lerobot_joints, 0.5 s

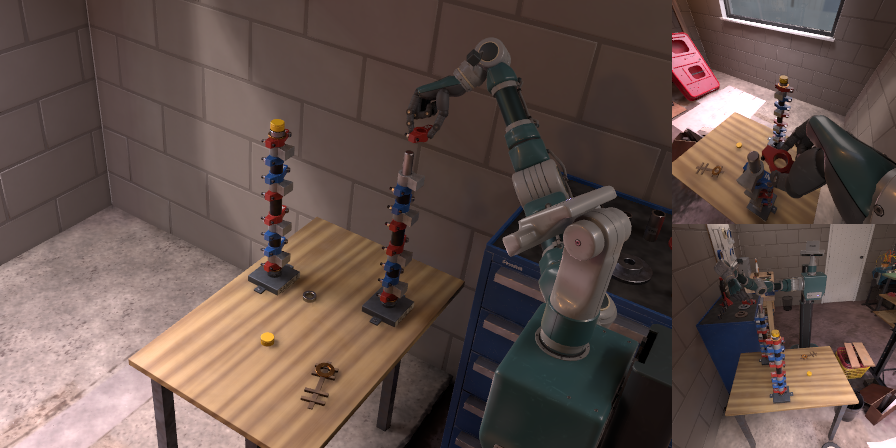R joints 102 58 -43 37 89 -105 -10, 551 -486 496, -7 50 -86, 99 14 1, 18, tips 14 23 124, 15 67 125, 7 45 63, -10 43 56, -22 42 51. Torso joints 646. Base. Camera -70 888 1248, 42 -71 -57, -83 -55 6
{"j1.pos": 102.1, "j2.pos": 57.6, "j3.pos": -43.1, "j4.pos": 37.3, "j5.pos": 89.0, "j6.pos": -105.3, "j7.pos": -10.3, "grip.pos": 19, "thumb_x.pos": 14.5, "thumb_y.pos": 23.4, "thumb_z.pos": 124.2, "index_x.pos": 14.7, "index_y.pos": 67.2, "index_z.pos": 125.1, "middle_x.pos": 6.6, "middle_y.pos": 45.2, "middle_z.pos": 62.7, "ring_x.pos": -9.8, "ring_y.pos": 42.5, "ring_z.pos": 55.8, "little_x.pos": -21.6, "little_y.pos": 41.6, "little_z.pos": 50.8, "t1.pos": 646.5, "forward.pos": 0.0, "left.pos": 0.0, "turn_left.pos": 0.0}

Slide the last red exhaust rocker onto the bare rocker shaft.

{"j1.pos": 93.8, "j2.pos": 62.8, "j3.pos": -42.5, "j4.pos": 56.0, "j5.pos": 96.2, "j6.pos": -100.4, "j7.pos": 1.7, "grip.pos": 2, "thumb_x.pos": 16.7, "thumb_y.pos": 46.2, "thumb_z.pos": 118.0, "index_x.pos": 18.1, "index_y.pos": 45.3, "index_z.pos": 118.1, "middle_x.pos": 6.6, "middle_y.pos": 44.4, "middle_z.pos": 63.3, "ring_x.pos": -10.0, "ring_y.pos": 42.4, "ring_z.pos": 55.8, "little_x.pos": -21.3, "little_y.pos": 41.6, "little_z.pos": 50.8, "t1.pos": 647.5, "forward.pos": 0.2, "left.pos": 0.0, "turn_left.pos": 0.0}
